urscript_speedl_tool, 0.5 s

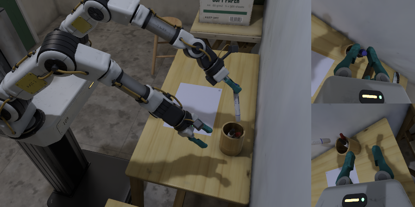R 99 698 517, 70 70 -14, -41 24 -88, 40. L 212 603 643, 68 67 -30, -2 -39 -92, 14. Camera 1634, -6 71 70, 100 9 0

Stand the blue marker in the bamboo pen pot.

speedl(in_tool([0.000, 0.000, 0.000, 0.00, 0.00, 0.00]), a=5) # right
rq_move(114) # right
speedl(in_tool([-0.063, -0.041, 0.083, 0.01, 0.05, 0.02]), a=5) # left
rq_move(255) # left
